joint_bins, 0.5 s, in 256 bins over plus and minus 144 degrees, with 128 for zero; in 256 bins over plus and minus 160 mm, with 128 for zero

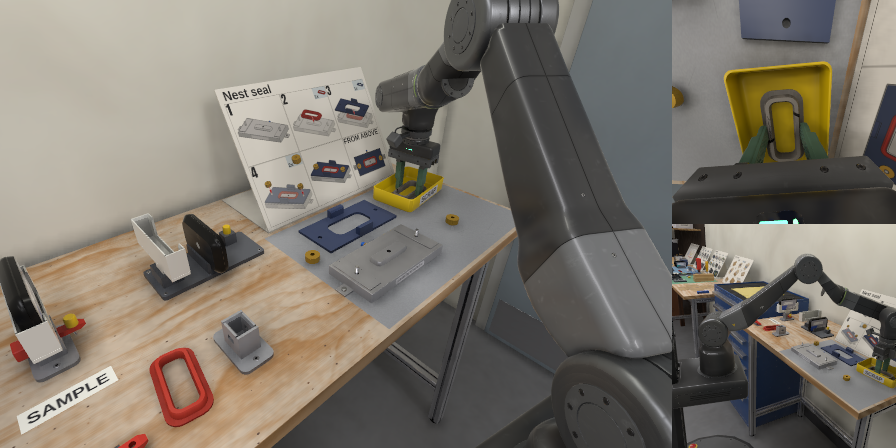R joints 17 60 48 0 72 -129, 688 -263 21, 0 0 -100, 93 37 0, 45. Torso joints 449. Base. Camera 42 321 440, 73 -43 -53, -49 -87 2

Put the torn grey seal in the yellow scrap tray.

128 128 128 128 128 128 132 128 128 128 128
